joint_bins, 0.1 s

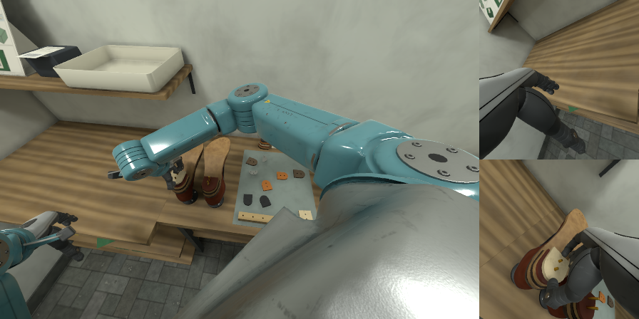R joints 85 17 -98 95 55 -103 124, 486 -105 166, -9 0 -100, 67 -74 -6, 30, tips 15 16 109, 16 78 109, 6 45 63. L joints 25 9 -15 120 4 -101 17, 482 184 187, 0 0 -100, -100 0 0, 96, tips 15 12 123, 21 -106 124, 4 -106 125. Torso joints 358. Base. Head -42 49. Camera 109 -52 628, 48 -44 -76, -67 -74 0

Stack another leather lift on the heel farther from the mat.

127 127 128 126 128 128 128 42 128 128 128 128 128 128 128 128 128 128 128 128 128 128 128 128 255 128 128 128 128 128 128 128 128 128 128 128 128 128 128 128
